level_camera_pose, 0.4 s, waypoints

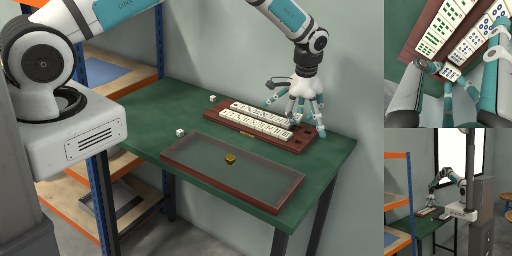R 333 550 972, 6 99 9, 79 -11 61, 39, tips 0 -28 146, 109 -35 133, 16 23 147, -15 21 147, -107 -34 135. Base. Camera 612, 0 52 85, 100 -1 0
R583637493506599509579489561039t500500500i500500500m500500500r500500500l500500500 B500500500

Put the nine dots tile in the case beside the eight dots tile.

R584639493508599509583489555037t500501500i501500499m499497499l497499496
